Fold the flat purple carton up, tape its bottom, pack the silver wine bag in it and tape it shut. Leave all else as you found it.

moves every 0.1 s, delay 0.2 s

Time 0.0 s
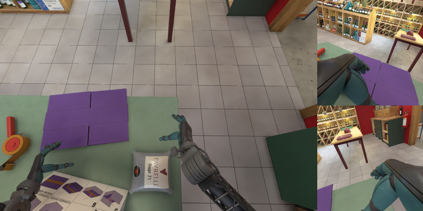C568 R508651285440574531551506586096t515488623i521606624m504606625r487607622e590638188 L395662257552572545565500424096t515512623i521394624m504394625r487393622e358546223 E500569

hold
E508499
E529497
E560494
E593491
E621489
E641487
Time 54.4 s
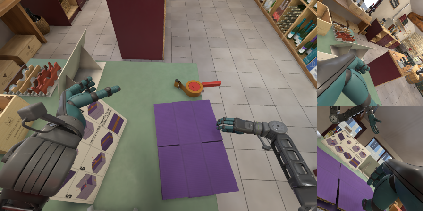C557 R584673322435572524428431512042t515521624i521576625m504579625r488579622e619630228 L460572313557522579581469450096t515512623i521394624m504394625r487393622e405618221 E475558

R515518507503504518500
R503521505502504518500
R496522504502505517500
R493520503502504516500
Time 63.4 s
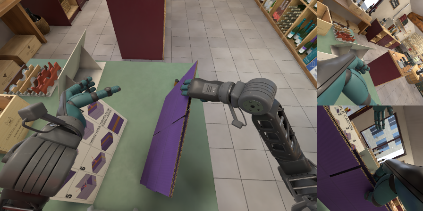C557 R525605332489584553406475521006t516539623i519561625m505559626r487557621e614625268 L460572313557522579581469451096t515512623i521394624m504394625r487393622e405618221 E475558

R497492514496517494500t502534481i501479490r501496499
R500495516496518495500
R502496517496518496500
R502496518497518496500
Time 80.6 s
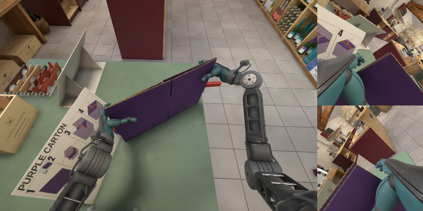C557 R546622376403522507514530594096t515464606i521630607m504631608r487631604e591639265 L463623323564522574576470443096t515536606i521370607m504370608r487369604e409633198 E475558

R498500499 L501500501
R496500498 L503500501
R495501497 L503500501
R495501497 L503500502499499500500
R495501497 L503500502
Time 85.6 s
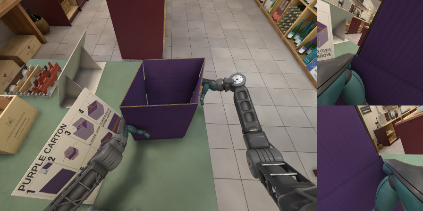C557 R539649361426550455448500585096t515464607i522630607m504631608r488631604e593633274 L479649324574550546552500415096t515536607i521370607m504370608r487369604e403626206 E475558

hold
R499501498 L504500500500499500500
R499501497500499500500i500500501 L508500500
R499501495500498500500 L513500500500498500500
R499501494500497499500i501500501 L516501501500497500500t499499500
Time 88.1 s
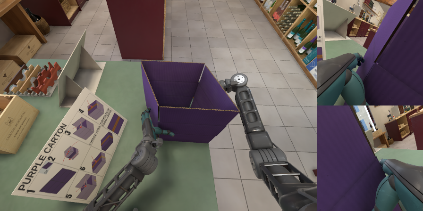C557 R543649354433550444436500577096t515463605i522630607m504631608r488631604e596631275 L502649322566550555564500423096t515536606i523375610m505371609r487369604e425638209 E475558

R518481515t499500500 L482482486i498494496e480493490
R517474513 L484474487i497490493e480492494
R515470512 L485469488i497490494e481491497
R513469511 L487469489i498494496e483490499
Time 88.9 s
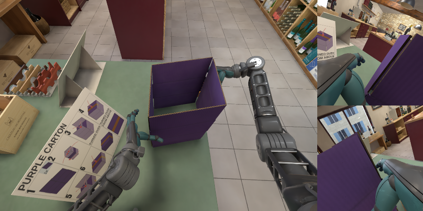C557 R555633365433550445437500578096t516464606i522630607m504631608r488631604e599621285 L490632312567550555563500422096t515536606i521371607m504370608r487369604e411633204 E475558

hold
hold
R498505500 L503505502500499500500
R495511499501499500500 L506511503500498500500
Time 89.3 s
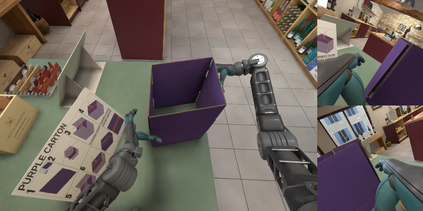C557 R556631365433550445437500578096t515464607i522630607m504631608r488631604e600620286 L489631311567550554563500422096t515536606i521370607m504370608r487369604e410632204 E475558

R492520498501498500500 L511520505500497500500
R490526497500497500500 L515527506500497499500e519511500
R489530497500497500500 L518530507500497499500e522511501
R488528496500497500500 L517529509500497500500e523511502
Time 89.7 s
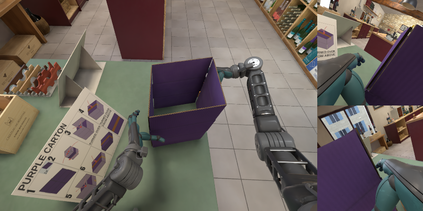C557 R553639364434550444435500576096t515464607i522630607m504631608r488631604e597622286 L494638313565550557566500425096t515536606i521370607m504370608r487369604e417636204 E475558

R487522493500498500500 L516523510e521508504
R487515490 L513515511500499500500t500501500e516505507
R487508488 L511507512e512501510
R486503486500501500500 L510503512500501500500
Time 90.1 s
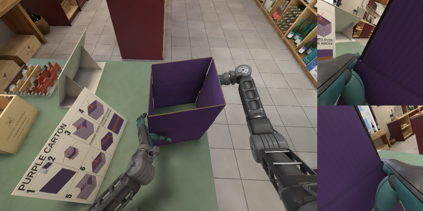C557 R547648361436550442433500574096t515464607i522630607m504631608r488631604e594625284 L500648318564550559568500426096t515536606i521370607m504370608r487369604e425639205 E475558

R487500485500502500500 L510500512500502500500
R487501486500502500500 L510500512t499500500
R487501487 L511500511500501500500t498500500
R488500490 L512500510t500500499i501504503
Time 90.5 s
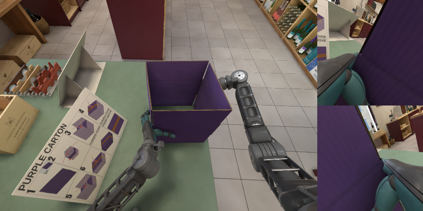C557 R542649355435550443434500575096t515464606i522630607m504631608r488631604e595630277 L504649323564550558567500426096t515537606i520367604m504370608r487369604e429639210 E475558

R489500491 L512499508i503507506
R490501493t502500500 L512499505i504510508m501503502
R492501495 L511499502i504513510
R493501498 L509499501i505515511m502506503
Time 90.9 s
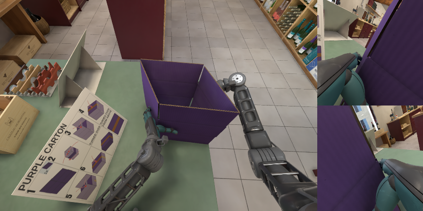C557 R539649352435550443434500575096t513463605i522630607m504631608r488631604e595632274 L507649327563550559568500427096t515537605i518362600m503366606r487369604e433639213 E475558

Rt504501502 Lt500500501i505517513m502506504
L505500499500503500500i505516512
Rt504501502 Li503513508m500499500
Rt503501502
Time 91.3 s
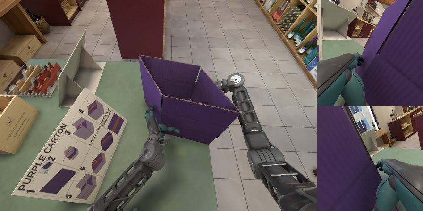C557 R538649351435550443433500575096t514463605i522630607m504631608r488631604e594633274 L509649327564550558567500426096t515537606i521370607m505371609r487369604e434639214 E475558

L502500500i501507504
Li501504502
Rt502501501 Li501503502
R501500502 L500500498i500502501
R503499503 L499500496i500502501
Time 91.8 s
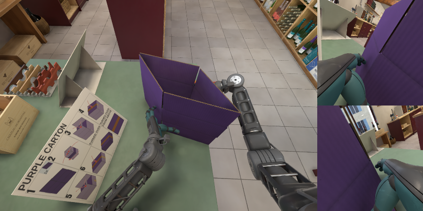C557 R537649351435550443434499575096t516463606i522630607m504631608r488631604e594633273 L509649327565550558567500426096t515537606i523375610m504370609r487369604e434639214 E475558

R505499506 L496500494i500501501e490499498
R508499508500501500500 L493500492500502500500i500499500e487498496
R509499509 L491499492i500499499
R510499509t500501500 L490500491i499498499
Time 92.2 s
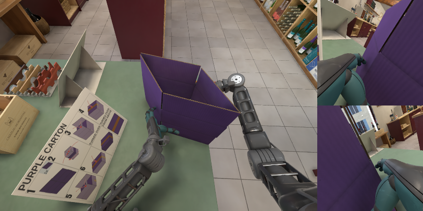C557 R539649353435550443434499575096t516464607i522630607m504631608r488631604e594632275 L508649325565550557566500425096t515537606i522375610m504370609r487369604e430639212 E475558

R512500510499501500500 L489500490i499498498
R513499511t498499499 L488499489i499497498
R515496513 L486496487
R516490514 L485491486500501500500i500498499e481496489
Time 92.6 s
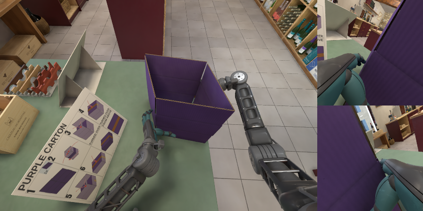C557 R544649357434549444435500576096t517465607i522630607m504631608r488631604e595629279 L503649321566550556565500424096t515537606i521373609m504370609r487369604e426639208 E475558

R516482514 L484482487i500499499e479493493
R515474513 L484473487e480492495
R514469512 L486469488e483492497
R513469510 L488470489e485492499
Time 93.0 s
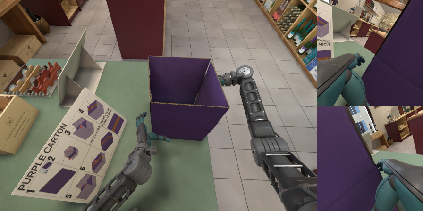C557 R550643363434549444435500576096t515463606i522630607m504631608r488631604e597623285 L497643315566550556565500424096t515537606i521370607m504370609r487369604e418636204 E475558

R509477507 L491477492e489493500
R506485505 L494484495e493495500
R503493502 L497493497e497498500
Le499499500
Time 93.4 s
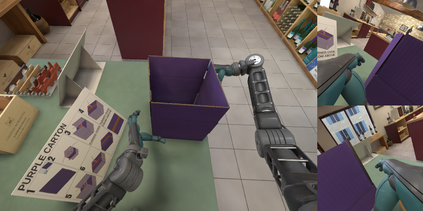C557 R555632367434550444435500576096t515463606i522630607m504631608r488631604e598618289 L492632311566550556565500424096t515537606i521370607m504370609r487369604e413634204 E475558

R500500500
hold
R500499500 L500500500
R505495496502502499500 L498498501501502502500
R511489492504505498500 L496496503502505503500
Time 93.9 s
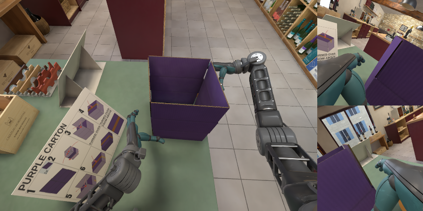C557 R556631367434550444435500576096t515463606i522630607m504631608r488631604e598618289 L491631310566550556565500424096t515537606i521370607m504370609r487369604e413634204 E475558

R520480486507509497500 L493494505502509505500
R527472480509512497500 L489492507503512507500
R531468476510513497500 L487490508504514509500
R531467475511514497500 L487489508504515509500
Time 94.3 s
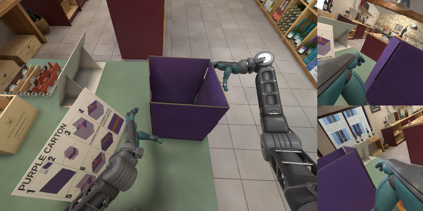C557 R560626365431555452441497581096t515463606i522630607m504631608r488631604e603621283 L490629311568552552559504419096t515537606i521370607m504370609r487369604e408630205 E475558

R523468476512515497500 L487488509504515509500
R513471476511515497500 L486488509504515509500e473463510
R500475476511514496500 L486489509504515509500e474460511
R492478476511514496500 L485489509504515509500
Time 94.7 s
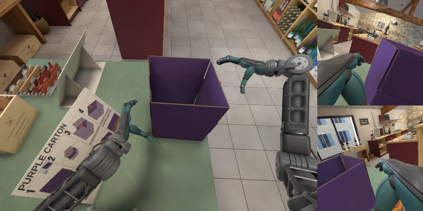C557 R574610355427565482462483591096t515463606i522630607m504631608r488631604e612628263 L484625315571559539536517408096t515537606i521370607m504370609r487369604e394614210 E475558

R488480476511514497500 L487489509504516509500
R488481478510513498500 L487488509504516509500
R490486484508509498500 L487488508504515509500
R493491490505506498500 L487488508504515509500
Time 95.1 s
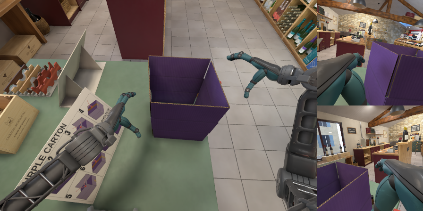C557 R571601345430571509481470593096t515463606i522630607m504631608r488631604e610635251 L478620318570567526510526404096t515537606i521370607m504370609r487369604e386595215 E475558

R497495495 L489489508504514508500
L489490509503512508500e499467509
L490491508503512508500
L491490507504514508500
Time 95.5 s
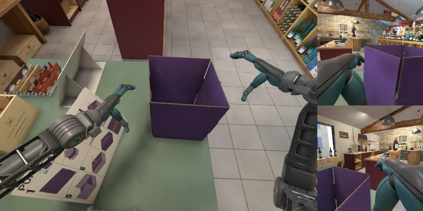C557 R569597342432571519488464593096t515463606i522630607m504631608r488631604e609636248 L472616322565574516487532406096t515537606i521370607m504370609r487369604e383576220 E475558

L490491507504515509500
L490491508504516509500
L492492508504516509500
L493493508505516509500
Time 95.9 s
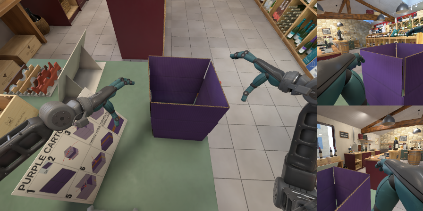C557 R569597342432571518488464593096t515463606i522630607m504631608r488631604e609636248 L468612325557582508464534413096t515537606i521370607m504370609r487369604e386580223 E475558

L493493508505515510500e511495518
L492493508504515510500
L492493508504515510500
L493494508504515509500
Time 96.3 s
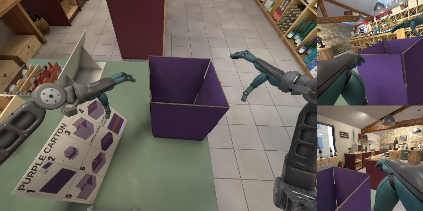C557 R569597342432571518487464593096t515463606i522630607m504631608r488631604e608636248 L464610328548588502443533425096t515537606i521370607m504370609r487369604e389581228 E475558

L493493508504515509500
L492493508504516509500
L492493508504516510500
L493494508504515510500
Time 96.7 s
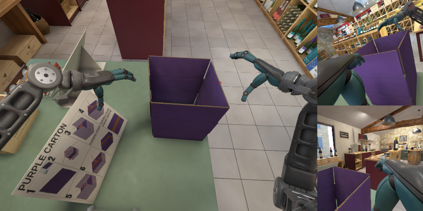C557 R569597342432571518487464593096t515463606i522630607m504631608r488631604e608636248 L460607331534594497421527445096t515537606i521370607m504370609r487369604e397577238 E475558

L493494507504515510500
L493494507505515509500
L493494508505514509500
L493494507504514509500
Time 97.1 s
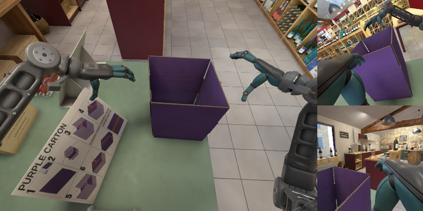C557 R569597342432571518487464593096t515463606i522630607m504631608r488631604e608636248 L456604334519598497407517466096t515537606i521370607m504370609r487369604e405572245 E475558

L495495506503512508500
L496497504502508506500
L498498502501505504500
Le502494501
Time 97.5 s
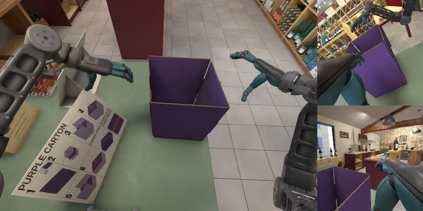C557 R569597342432571518487464593096t515463606i522630607m504631608r488631604e608636248 L453602337508600500401508486096t515537606i521370607m504370609r487369604e412568251 E475558

L500500500
hold
hold
Lt503498502i500499500
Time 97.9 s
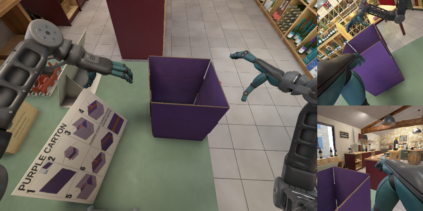C557 R569597342432571518487464593096t515463606i522630607m504631608r488631604e609636248 L453602338505600501401505489096t515537606i521370607m504370609r487369604e413567251 E475558

Lt529480510i501496498m500496500r500499500
Lt557448507i503491494m500492500r499497500
Lt564415489i505489492m500482496r497491496
Lt536397467i504493494m500483495r496491496
Lt491404458i503496496m500487494r496491494
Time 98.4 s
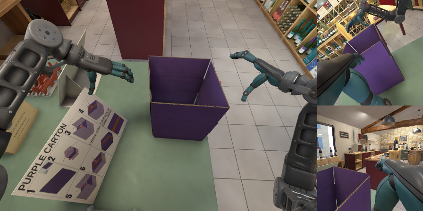C557 R569597342432571518487464593096t515463606i522630607m504631608r488631604e609636248 L453602338505600501401505489096t556508617i523364603m504364608r487367604e413567251 E475558

Lt473438471i501498497
Lt476472488r499497498
Lt487493499m500499500
Rt503502502i500500499 Lt493498501i500499500
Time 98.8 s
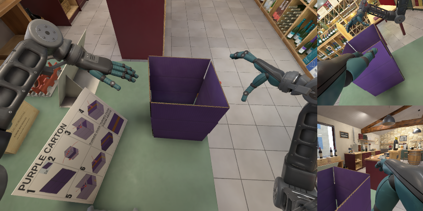C557 R569597342432571518487464593096t515463606i522630607m504631608r488631604e609636248 L453602338505600501401505489031t562399574i527357597m504347602r482356597e413567251 E475558

Rt529519510i501504497m500503500r500501500 Li500500501
Rt557552507i503509494m500508501r499504499 Lt498499500
Rt564585490i504511492m500518496r497507499
Rt536604467i504507494m500517495r495511495
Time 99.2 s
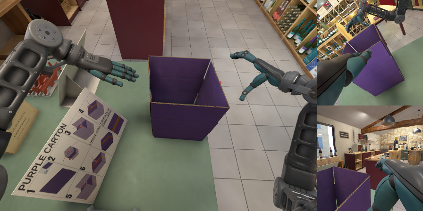C557 R569597342432571518487464593096t542480616i523634605m504634609r487632604e609636248 L453602338505600501401505489030t556396574i527357597m504346602r482355598e413567251 E475558

Rt490596458i503505496m500513494r496507497 Li500500499
Rt471562472i501503497
Rt480524490i499499502m500499501r499502498
Rt491499505i494480518m500479516r500495505 Li500499500
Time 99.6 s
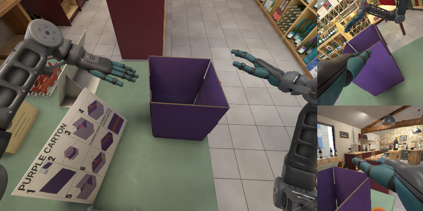C557 R569597342432571518487464593038t569595576i527643597m504653602r483642600e609636248 L453602338505600501401505489029t556396574i527357597m504346602r482355598e413567251 E475558

Rt493480513i490448530m500431521r502459521
Rt481467513i491419525m501400489r505412507
Rt470457503i496430512m502416458r507408469
Rt469461493i501452498m502457456r506440449
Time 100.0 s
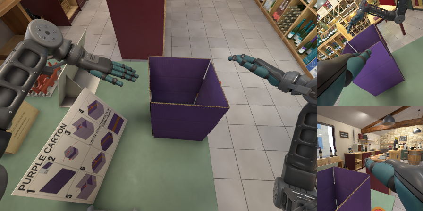C557 R569597342432571518487464593005t556590586i518611622m504609625r484620615e609636248 L453602338505600501401505489030t556396574i527356597m504346602r482355598e413567251 E475558

Rt480475493r503480459
Rt489487496m501498493
Ri500497499m500499494r500499494
R497505500t497497498i500497499 L502505500
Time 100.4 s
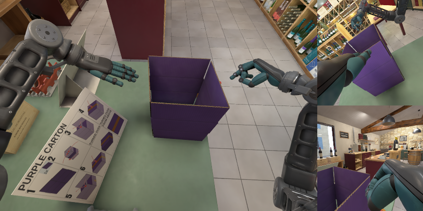C557 R569597342432571518487464593000t524547582i517549625m506544579r490540569e608636248 L453602338505600501401505489030t556396574i527356597m504346602r482355598e413567251 E475558

R492514501501500501500i500499500 L506515500
R485522500t499499499i500499500 L512523500500499500500
R477526500 L519526500e501511500
R476522500 L522521500e502507500
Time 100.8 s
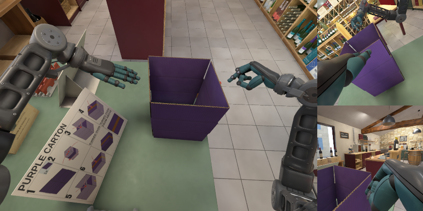C557 R567601342432571519488464592000t521544580i517548625m506543574r490540566e607637246 L455606338505600501401505488030t556396574i527356597m504346602r482355598e413568251 E475558

R480511501 L520512500
R487502500 L513503500
R493500500i500501500 L507500500m500499499
L502500500
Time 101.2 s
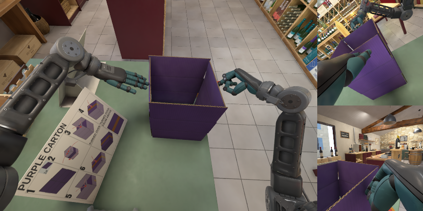C557 R557608342432571519488464592000t521544580i517547624m506543574r490540566e602641242 L463613338505600501401505488030t556396574i527356597m504347603r482355598e414572252 E475558

Lm500497496
Lm500498498
hold
R497500500i499503501 L503500500
R492501500 L508501500m500498497
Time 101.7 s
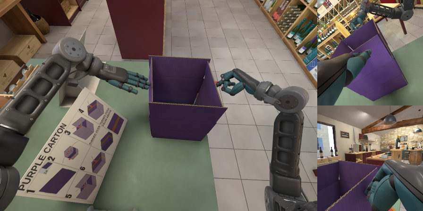C557 R557608342432571519488464592000t521544580i518545624m506543574r490540566e602641242 L464613338506600501401506488029t556396574i527356597m504347603r482355598e415572252 E475558

R484504500i499504501 L517504500
R476507500 L525507500m501498496
R470513500499499501500 L530513500
R469517500i499505502 L531519500500501499500
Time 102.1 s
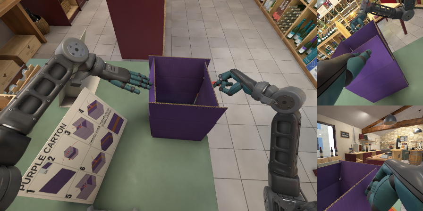C557 R554609342432571519488463592000t521544580i518545624m506543574r490540566e601641242 L467613338506600501401506487029t556396574i527356597m504348603r482355598e415572252 E475558

R473521500e483507491 L528525499501501496500m501499497
R478524500i499505502 L523530499501500494500m501499498
R483526503i499505502 L516533497501500492500m500499499
R488525507 L512533495501500491500m500497497e499524495
